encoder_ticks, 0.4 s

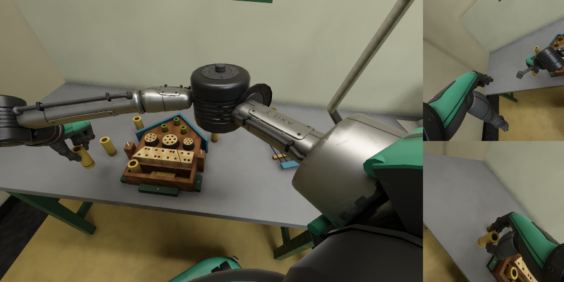R joints 89 -3 -91 74 48 -88 93, 529 133 126, -1 2 -100, 97 -24 -1, 23, tips 16 30 124, 24 68 125, 6 67 125, -10 43 56, -22 41 51. L joints 108 85 -62 117 94 -91 24, 410 332 396, 0 0 -100, -99 16 0, 96, tips 15 12 123, 21 -106 124, 4 -106 125, -13 -107 122, -28 -104 102. Torso joints 272. Base. Head -28 43. Camera 114 -37 505, 58 -34 -74, -46 -88 5
3062,2011,1012,2892,2590,1044,3110,23,16,30,124,24,68,125,6,67,125,-10,43,56,-22,41,51,3274,3011,1340,3378,3122,1012,2326,96,15,12,123,21,-106,124,4,-106,125,-13,-107,122,-28,-104,102,272,0,0,2048,1731,2537

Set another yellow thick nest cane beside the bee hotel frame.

2987,2009,1006,2873,2514,1076,3119,8,16,37,122,23,62,124,6,64,124,-10,43,56,-22,41,51,3273,3012,1339,3379,3122,1014,2327,96,15,12,123,21,-106,124,4,-106,125,-13,-107,122,-28,-104,102,273,0,0,2048,1732,2537
